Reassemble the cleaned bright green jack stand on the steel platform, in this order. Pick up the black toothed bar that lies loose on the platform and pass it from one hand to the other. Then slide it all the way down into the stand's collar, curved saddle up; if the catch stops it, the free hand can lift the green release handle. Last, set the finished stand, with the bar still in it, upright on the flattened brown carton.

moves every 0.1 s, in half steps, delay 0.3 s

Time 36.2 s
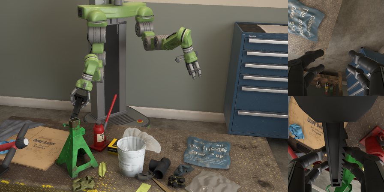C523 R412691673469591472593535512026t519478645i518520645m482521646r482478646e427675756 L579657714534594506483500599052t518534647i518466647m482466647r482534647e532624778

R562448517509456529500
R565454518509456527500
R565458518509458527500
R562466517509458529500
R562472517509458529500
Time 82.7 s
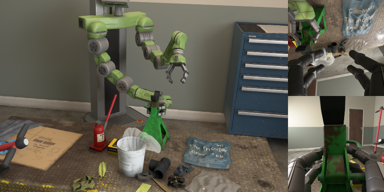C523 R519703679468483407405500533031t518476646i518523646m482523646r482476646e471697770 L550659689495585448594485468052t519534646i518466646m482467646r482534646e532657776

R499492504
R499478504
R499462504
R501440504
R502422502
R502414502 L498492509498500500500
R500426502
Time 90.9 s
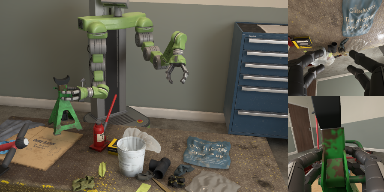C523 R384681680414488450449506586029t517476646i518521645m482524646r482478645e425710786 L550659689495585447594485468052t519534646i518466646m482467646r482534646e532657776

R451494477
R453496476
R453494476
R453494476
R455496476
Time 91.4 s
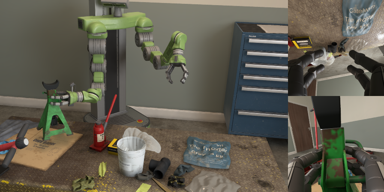C523 R372685673414488450449505586029t517476646i518521645m482524646r482478645e424711780 L550659689495585447594485468052t519534646i518466646m482467646r482534646e532657776

R459500479
R469504486
R478508492
R485504497
R491500498
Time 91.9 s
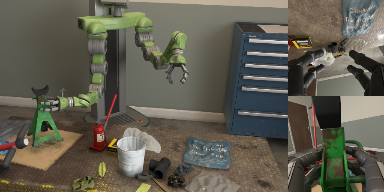C523 R358692665414488450449505586029t517476646i518521645m482524646r482478645e422711773 L550659689495585447594485468052t519534646i518466646m482467646r482534646e532657776

R496498501
R501498504
R501496504
R501494504
R501494504
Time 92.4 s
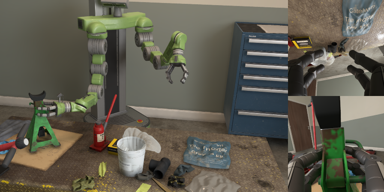C523 R355699663414488450449506586029t517476646i518521645m482524646r482478645e421711771 L550659689495585447594485468052t519534646i518466646m482467646r482534646e532657776

R500496502
R500496502
hold
hold
R500486502
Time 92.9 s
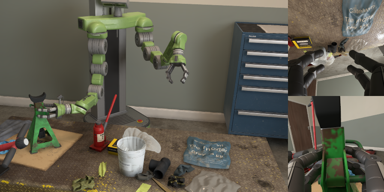C523 R355700663414488450449506586029t517476646i518521645m482524646r482478645e421712771 L550659689495585447594485468052t519534646i518466646m482467646r482534646e532657776

hold
hold
hold
R501496504498500500500t501525489i500467484m500465483r500533484
Rt501512496i500484495m500483495r500516495
Rt500499500i500500501m500500501r500500501
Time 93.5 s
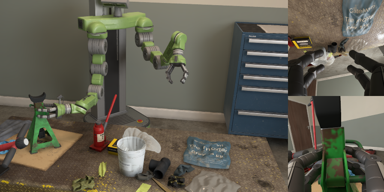C523 R355700663414488450449506586029t517476646i518521645m482524646r482478645e421712771 L550659689495585447594485468052t519534646i518466646m482467646r482534646e532657776

Ri500501500m500501500r500499500
Rt500499500i500501500m500501500r500499500
Rt500499499i500501499m500501499r500499499
Rt500497500i500503500m500503500r500497500
Rt501492500i500509500m500507499r500491500
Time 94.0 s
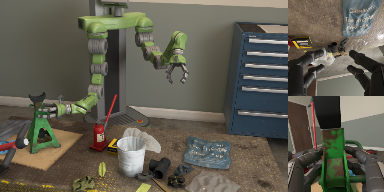C523 R355700663414487450449507586034t517474646i518524646m482526647r482476646e421712771 L550659689495585447594485468052t519534646i518466646m482467646r482534646e532657776

Rt501493501i500511501m500508500r500491501
Ri500507501m500508500
Rm500507501
R510508508
R524518518
R542520527m500499500
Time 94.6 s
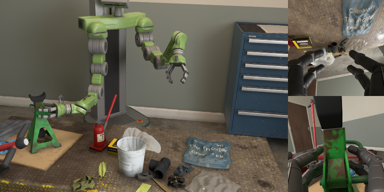C523 R355700663414487450449507586051t518466646i518534646m482533646r482468646e421712771 L550659689495585447594485468052t519534646i518466646m482467646r482534646e532657776

R555514534m500497500
R562502539
R566494538m500497500
R566482538
R562468537r500499500
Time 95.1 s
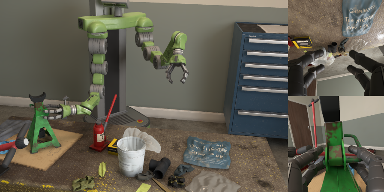C523 R364704669415488450449506586051t518466647i518533646m482537647r482467646e423713777 L550659689495585447594485468052t519534646i518466646m482467646r482534646e532657776

R553462533
R544466526
R528478517
R512490508
hold
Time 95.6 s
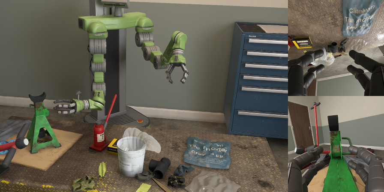C523 R380699679415488449448506585051t518466647i518533646m482534647r482466646e425713787 L550659689495585447594485468052t519534646i518466646m482467646r482534646e532657776

hold
hold
hold
R502496502
hold
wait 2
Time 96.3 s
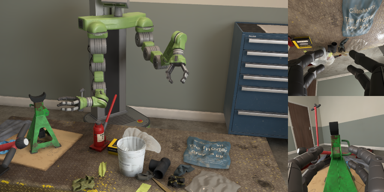C523 R384696681414488450449506586051t518466647i518533646m482534647r482466646e425713788 L550659689495585447594485468052t519534646i518466646m482467646r482534646e532657776

hold
hold
hold
hold
hold
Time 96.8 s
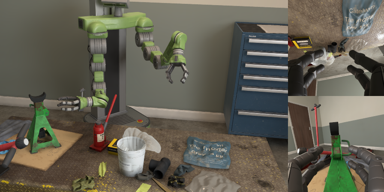C523 R384696681414488450449506586051t518466647i518533646m482534647r482466646e425713788 L550659689495585447594485468052t519534646i518466646m482467646r482534646e532657776

hold
hold
hold
hold
hold
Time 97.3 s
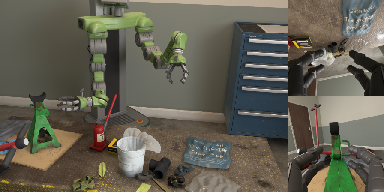C523 R384696681414488450449506586051t518466647i518533646m482534647r482466646e425713788 L550659689495585447594485468052t519534646i518466646m482467646r482534646e532657776

done
